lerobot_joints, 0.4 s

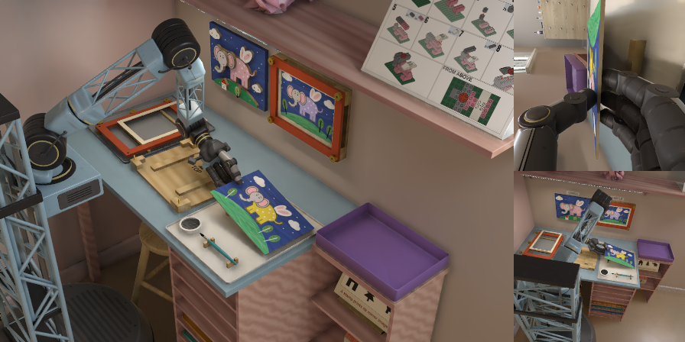R joints 28 53 31 122 -97 90 -13, 586 -265 91, 0 -92 -38, 0 38 -92, 2, tips 0 -15 176, 30 8 178, 0 10 178, -30 10 178. Torso joints 474. Base. Camera -567 -1776 1482, 52 63 -58, 77 -64 0
{"j1.pos": 27.7, "j2.pos": 52.9, "j3.pos": 31.0, "j4.pos": 121.9, "j5.pos": -97.4, "j6.pos": 90.3, "j7.pos": -12.6, "grip.pos": 1, "thumb_x.pos": 0.0, "thumb_y.pos": -15.1, "thumb_z.pos": 176.0, "index_x.pos": 30.3, "index_y.pos": 8.4, "index_z.pos": 178.3, "middle_x.pos": 0.0, "middle_y.pos": 10.0, "middle_z.pos": 177.7, "ring_x.pos": -30.3, "ring_y.pos": 9.9, "ring_z.pos": 178.2, "t1.pos": 473.9, "forward.pos": 0.0, "left.pos": 0.0, "turn_left.pos": 0.0}

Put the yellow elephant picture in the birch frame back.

{"j1.pos": 31.8, "j2.pos": 45.2, "j3.pos": 35.7, "j4.pos": 123.8, "j5.pos": -93.8, "j6.pos": 87.0, "j7.pos": -18.9, "grip.pos": 0, "thumb_x.pos": 0.0, "thumb_y.pos": 3.9, "thumb_z.pos": 167.0, "index_x.pos": 30.3, "index_y.pos": -2.6, "index_z.pos": 173.3, "middle_x.pos": 0.0, "middle_y.pos": 1.0, "middle_z.pos": 173.7, "ring_x.pos": -30.3, "ring_y.pos": 0.3, "ring_z.pos": 173.6, "t1.pos": 474.0, "forward.pos": -0.1, "left.pos": 0.0, "turn_left.pos": 0.0}
